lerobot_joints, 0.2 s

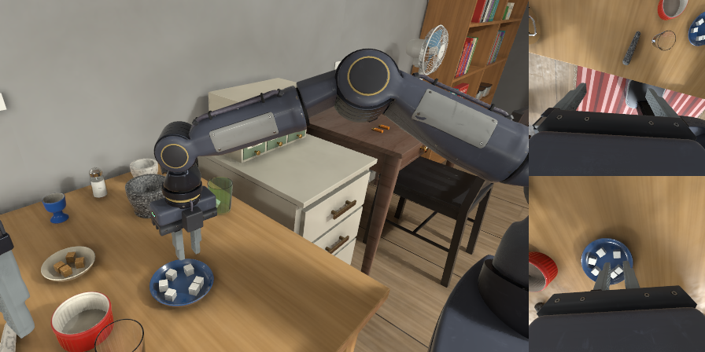R joints -16 76 15 45 -37 70 57, 630 22 73, 1 -1 -100, -35 -94 1, 22. L joints 11 15 -7 80 -17 79 -15, 461 399 320, 0 0 -100, 0 -100 0, 110. Torso joints 507. Base. Camera 232 383 529, 47 -74 -48, -83 -55 4
{"right_j1.pos": -16.2, "right_j2.pos": 76.4, "right_j3.pos": 15.1, "right_j4.pos": 45.2, "right_j5.pos": -37.2, "right_j6.pos": 70.3, "right_j7.pos": 57.1, "right_grip.pos": 20, "left_j1.pos": 10.9, "left_j2.pos": 15.1, "left_j3.pos": -6.8, "left_j4.pos": 79.7, "left_j5.pos": -17.1, "left_j6.pos": 79.0, "left_j7.pos": -15.1, "left_grip.pos": 100, "t1.pos": 506.9, "forward.pos": 0.0, "left.pos": 0.0, "turn_left.pos": 0.0}

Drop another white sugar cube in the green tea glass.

{"right_j1.pos": -15.5, "right_j2.pos": 77.6, "right_j3.pos": 14.9, "right_j4.pos": 45.2, "right_j5.pos": -37.0, "right_j6.pos": 68.8, "right_j7.pos": 57.7, "right_grip.pos": 20, "left_j1.pos": 10.9, "left_j2.pos": 15.2, "left_j3.pos": -6.8, "left_j4.pos": 79.6, "left_j5.pos": -17.1, "left_j6.pos": 79.1, "left_j7.pos": -15.1, "left_grip.pos": 100, "t1.pos": 506.9, "forward.pos": 0.0, "left.pos": 0.0, "turn_left.pos": 0.0}
